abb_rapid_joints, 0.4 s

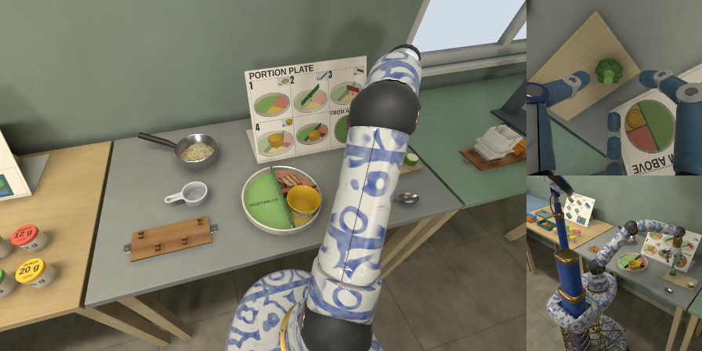R joints 27 39 -18 68 11 75 -70, 497 -341 112, -1 0 -100, 90 43 -1, 64, tips 0 -39 146, 35 20 147, -35 20 146. Torso joints 461. Base. Head -15 49. Camera 15 130 632, 63 -17 -76, -26 -97 0
MoveAbsJ [27.1,38.5,-18.4,68.3,11.3,75.1,-69.9], vmax, fine, tool0;
g_MoveTo 63.8;
Set_thumb [0.0,-39.4,146.1];
Set_index [34.9,20.4,146.8];
Set_middle [-34.6,19.9,146.3];
Set_torso [461.1];
Set_base [0.0,0.0,0.0];
Set_head [-14.9,49.3];

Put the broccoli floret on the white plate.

MoveAbsJ [27.9,40.7,-19.1,67.4,12.2,73.4,-67.0], vmax, fine, tool0;
g_MoveTo 63.5;
Set_thumb [0.0,-39.5,146.1];
Set_index [34.5,20.3,146.4];
Set_middle [-34.0,19.3,146.2];
